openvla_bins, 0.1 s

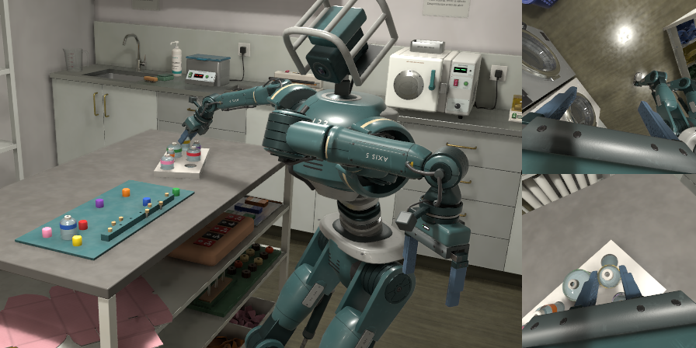R -291 -133 2349, -55 61 58, 56 -25 79, 36. L 292 187 1058, -4 95 32, -39 -31 87, 110. Base. Camera 706, 4 -95 -32

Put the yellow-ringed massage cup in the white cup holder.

121 127 132 128 128 128 56 128 128 128 128 128 128 255 128 128 128
